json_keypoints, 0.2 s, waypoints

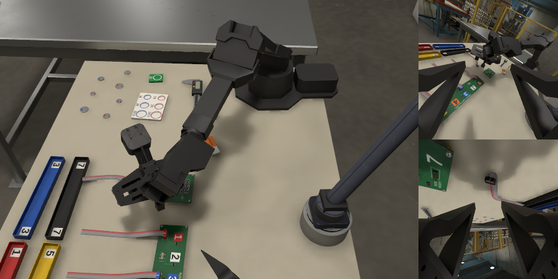R 391 -87 56, 37 -58 -73, 85 53 1, 38. L 276 192 204, 40 -91 -12, -83 -41 38, 66. Camera 242 434 731, 0 -69 -72, -100 1 -1
{"right": {"points": [346.7, -17.5, 143.2, 366.5, -102.5, 55.8, 415.8, -71.9, 56.5]}, "left": {"points": [227.8, 301.1, 218.2, 240.3, 174.3, 220.2, 311.5, 210.0, 187.7]}}

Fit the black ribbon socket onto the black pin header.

{"right": {"points": [346.7, -18.1, 140.3, 372.0, -99.9, 53.1, 411.2, -75.7, 54.0]}, "left": {"points": [227.8, 301.3, 217.9, 240.3, 174.4, 220.2, 311.5, 210.0, 187.6]}}
